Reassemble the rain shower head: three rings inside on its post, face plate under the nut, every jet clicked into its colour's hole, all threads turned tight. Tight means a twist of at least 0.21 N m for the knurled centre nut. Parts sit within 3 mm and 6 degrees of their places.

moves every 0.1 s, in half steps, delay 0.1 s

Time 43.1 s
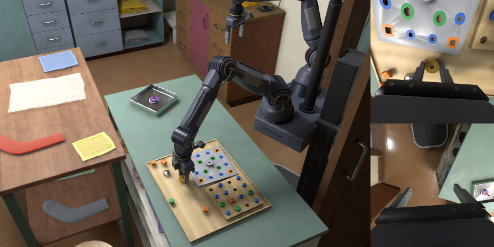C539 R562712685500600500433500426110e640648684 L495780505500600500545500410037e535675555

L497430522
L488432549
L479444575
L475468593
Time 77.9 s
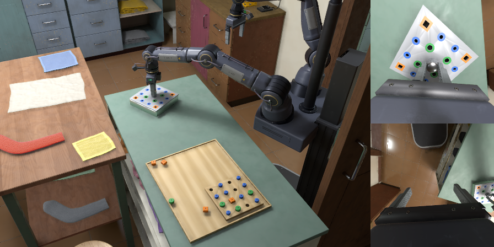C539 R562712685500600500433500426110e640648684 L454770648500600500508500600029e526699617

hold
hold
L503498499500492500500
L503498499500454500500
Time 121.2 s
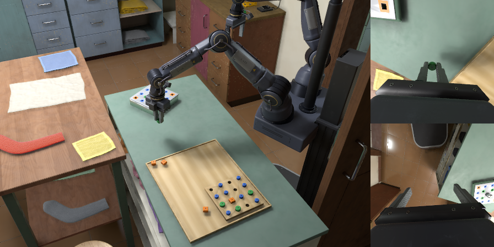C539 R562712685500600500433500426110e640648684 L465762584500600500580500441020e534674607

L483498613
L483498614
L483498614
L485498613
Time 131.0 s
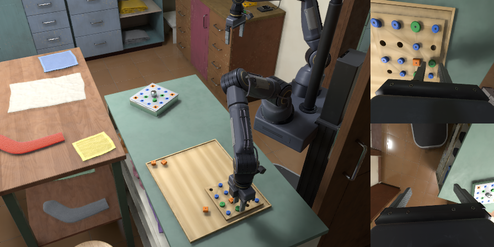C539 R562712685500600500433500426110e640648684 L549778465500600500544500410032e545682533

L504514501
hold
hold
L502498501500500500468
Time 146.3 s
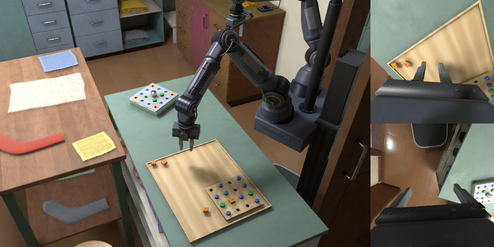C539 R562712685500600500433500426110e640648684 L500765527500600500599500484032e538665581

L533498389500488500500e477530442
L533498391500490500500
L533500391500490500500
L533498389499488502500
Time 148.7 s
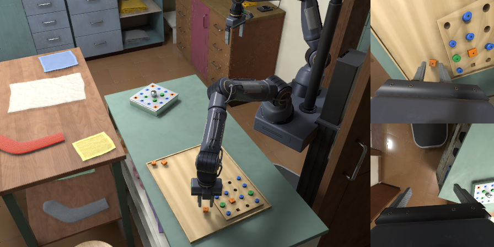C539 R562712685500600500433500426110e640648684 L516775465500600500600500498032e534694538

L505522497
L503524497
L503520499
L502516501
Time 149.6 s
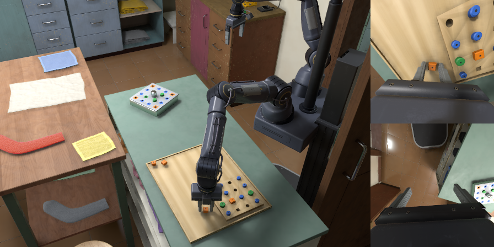C539 R562712685500600500433500426110e640648684 L517782465500600500600500498032e533697537

hold
L504498501
hold
hold
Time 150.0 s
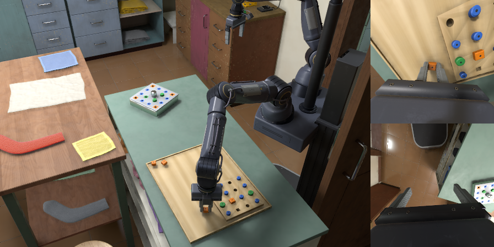C539 R562712685500600500433500426110e640648684 L517782465500600500600500499019e533697537

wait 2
L502486501
L502472501
L499454508
L495442521500502500500
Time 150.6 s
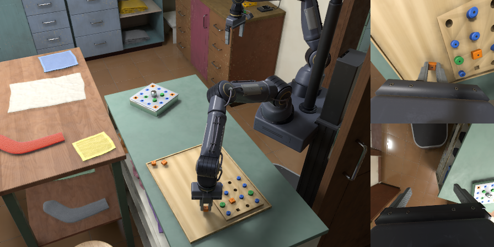C539 R562712685500600500433500426110e640648684 L517778465500600500600500499019e534694538

L483440549500506500500
L474450576500508500500
L467468597500510500500
L464484606500512500500e490454581
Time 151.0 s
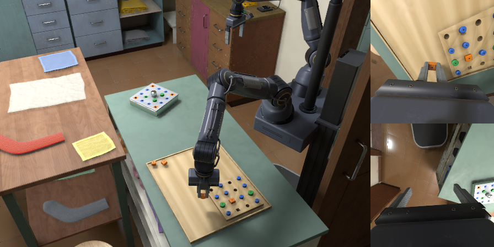C539 R562712685500600500433500426110e640648684 L512767476500600500600500495019e533682550

L463496610500512500500
L461498609500514500500
L464498608500514500500
L462498612502514501500
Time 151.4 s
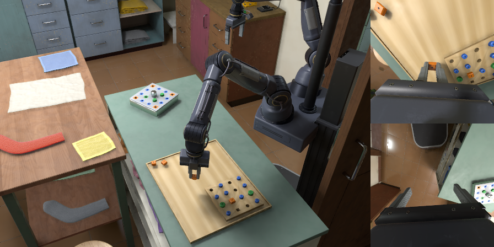C539 R561712685500600500433500426110e640648684 L504767499500600500599500485019e533673566

L463498610502516501500
L461498609500516500500e505482565
L461498609500516500500e505486567
L461498609500516500500
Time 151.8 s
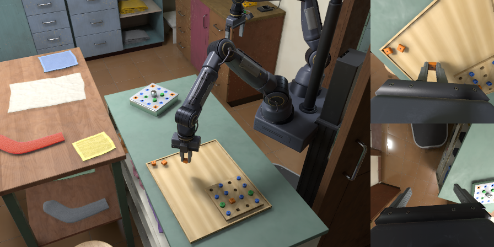C539 R562712685500600500433500426110e640648684 L497767519499600500597501476019e535669576

L463498610500518500500
L464498608500516500500
L464498608502516501500
L462498607502516501500
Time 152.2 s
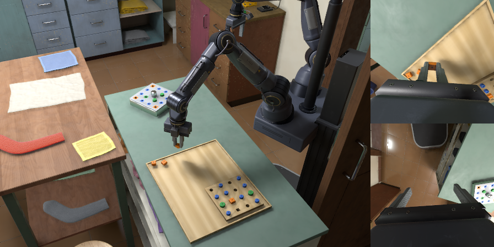C539 R562712685500600500433500426110e640648684 L487767545500600500593500463019e537666591

L462498607500516500500
L460498611500516500500e502514558
L463498610500516500500e500518555
L464496608502514501500e500518551
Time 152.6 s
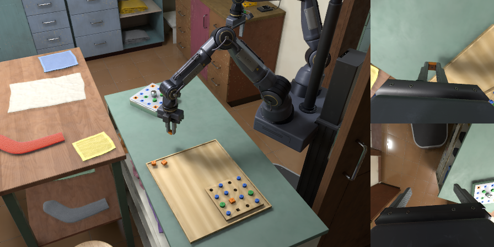C539 R562712685500600500433500426110e640648684 L480767565500600500589500454019e538668600

L464496608502514501500
L462498605500512500500
L462500605500512500500
L464498608500510500500
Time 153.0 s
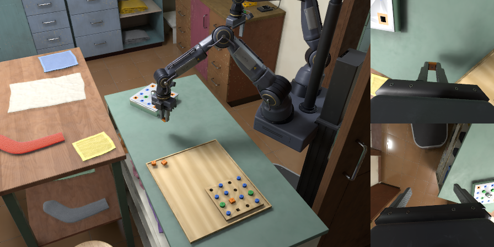C539 R562712685500600500433500426110e640648684 L471766588500600500584500445019e538672610

L464498608501506503500
L462500605501504503500
L466508600
L473516581
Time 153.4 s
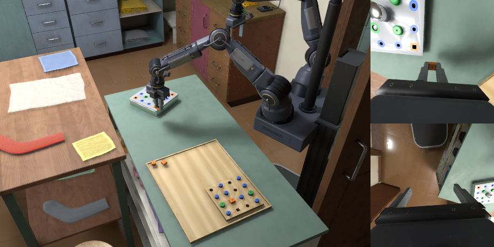C539 R562712685500600500433500426110e640648684 L462767613500600500580500441019e535682619

L481522557
L490520528
L499512508
hold
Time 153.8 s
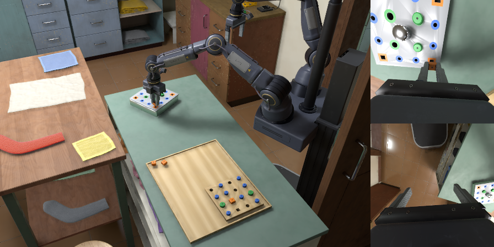C539 R562712685500600500433500426110e640648684 L458771623500600500580500441019e533688622

hold
L502498501
hold
L503506499
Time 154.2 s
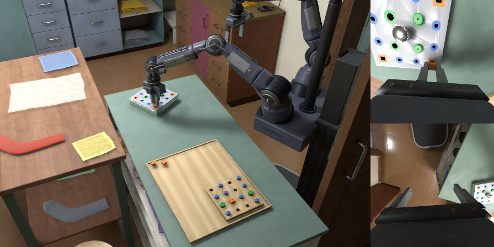C539 R562712685500600500433500426110e640648684 L458772623499600500580501441019e533688622

L503512499
L502516501
L502518501e495520509
L503524499
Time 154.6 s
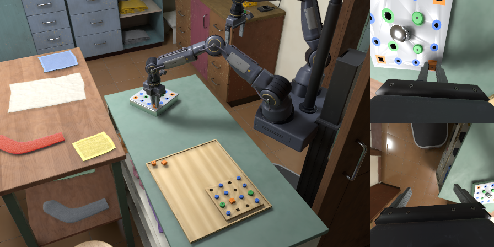C539 R562712685500600500433500426110e640648684 L458773623499600500580501441019e533689622

L503528499
L503534499
L503538499499500497500
L503532499
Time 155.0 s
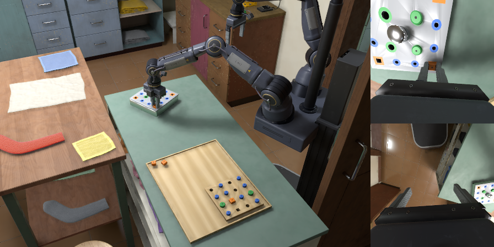C539 R562712685500600500433500426110e640648684 L458775623499600500580501440019e532691623

hold
hold
L503522499
L503514499
L503504499
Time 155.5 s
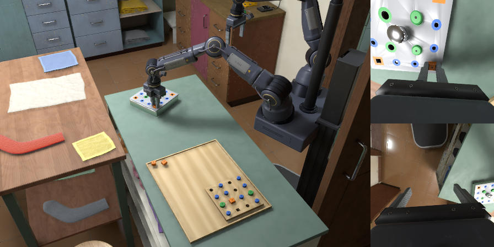C539 R562713685500600500433500426110e640648684 L458775623499600500580501440019e532691623

L503496499
hold
hold
hold
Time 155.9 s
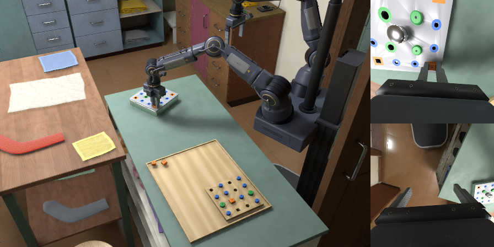C539 R562712685500600500433500426110e640648684 L458775623500600500580500440019e532690623

hold
L502494501500500500511
hold
hold
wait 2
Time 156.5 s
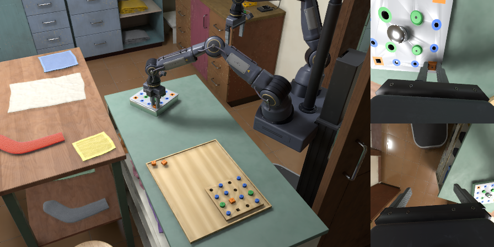C539 R562712685500600500433500426110e640648684 L458775624500600500580500440030e532690623

L503500499
L503500499
hold
hold
L504484501
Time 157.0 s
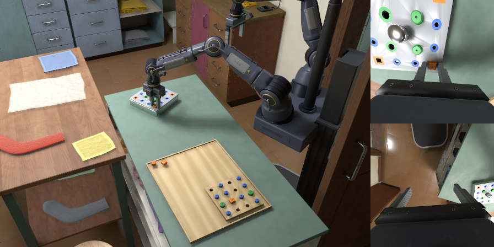C539 R562712685500600500433500426110e640648684 L458775623500600500580500440030e532690623

L505472497
L511470485
L522476465
L538484439500502500500
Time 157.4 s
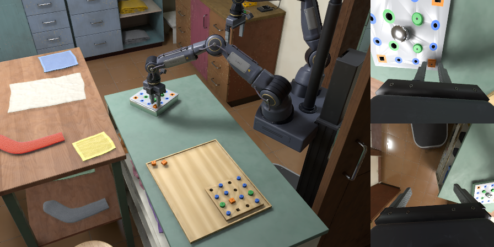C539 R562712685500600500433500426110e640648684 L459770621500600500580500440030e534685621

L548490419500504500500
L558494403500506500500
L559498402500508500500e521452469
L560498402500510500500e518456466
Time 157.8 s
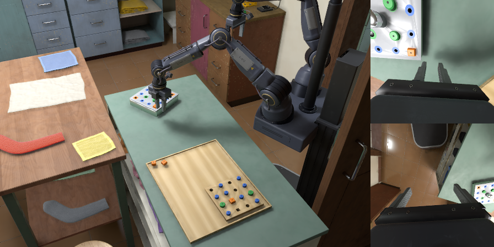C539 R562712685500600500433500426110e640648684 L468769607500600500579500438030e538676617

L561498400500510500500e516458459
L562498398500510500500
L561498400498512499500
L559498400498512499500
